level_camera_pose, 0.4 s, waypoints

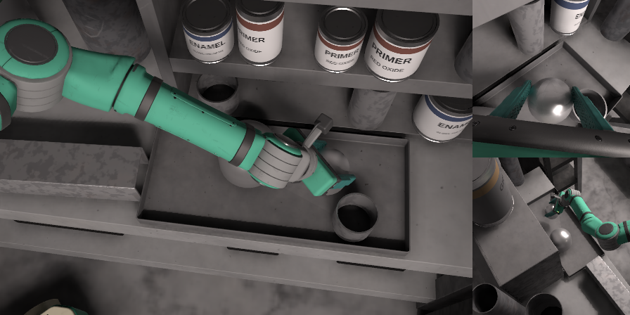R 159 936 407, 49 81 33, 56 0 -83, 84. Camera 1068, -4 91 41, 100 5 0
R540734352549581533556500417084

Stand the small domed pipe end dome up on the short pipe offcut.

R539730342551581530551500414074
